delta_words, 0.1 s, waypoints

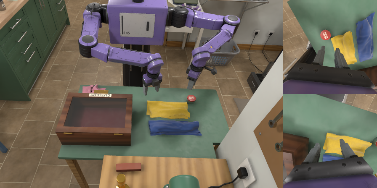R 87 818 784, -1 100 0, 91 0 41, 64. L 314 780 799, 0 100 0, -51 0 -86, 34. Base. Camera 931, 3 73 68, 100 -4 0

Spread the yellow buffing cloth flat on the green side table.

R right 60 down 20 near 20 cw 15 open 4 L right 35 up 5 away 10 tipaway 1 ccw 13 B500500500
